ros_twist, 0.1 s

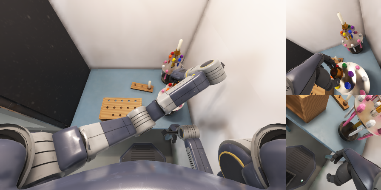R 213 -191 63, -42 1 -91, 91 0 -42, 41, tips 15 19 124, 24 75 126, 7 74 125, -10 40 66, -22 39 60. L 452 -193 319, 0 0 -100, -90 -44 0, 38, tips 15 -20 124, 24 -73 126, 6 -74 125, -10 -40 66, -22 -39 59. Base. Head 0 59. Camera 100 -2 785, 52 0 -86, 0 -100 0

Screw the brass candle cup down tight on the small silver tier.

right_twist: {linear: {x: 0.000, y: 0.000, z: 0.000}, angular: {x: 0.00, y: 0.00, z: 0.00}}
right_gripper: {position: 0.041}
right_thumb: {thumb_x: 0.000, thumb_y: 0.000, thumb_z: 0.000}
right_index: {index_x: 0.000, index_y: 0.000, index_z: 0.000}
right_middle: {middle_x: 0.000, middle_y: 0.000, middle_z: 0.000}
right_ring: {ring_x: 0.000, ring_y: 0.000, ring_z: 0.000}
right_little: {little_x: 0.000, little_y: 0.000, little_z: 0.000}
left_twist: {linear: {x: 0.000, y: 0.000, z: 0.000}, angular: {x: 0.00, y: 0.00, z: 0.00}}
left_gripper: {position: 0.029}
left_thumb: {thumb_x: 0.000, thumb_y: -0.010, thumb_z: 0.000}
left_index: {index_x: 0.000, index_y: 0.020, index_z: 0.000}
left_middle: {middle_x: 0.000, middle_y: 0.010, middle_z: 0.000}
left_ring: {ring_x: 0.000, ring_y: 0.000, ring_z: 0.000}
left_little: {little_x: 0.000, little_y: 0.000, little_z: 0.000}
cmd_vel: {linear: {x: 0.000, y: 0.000}, angular: {z: 0.00}}
head: {pan: 0.00, tilt: 0.00}
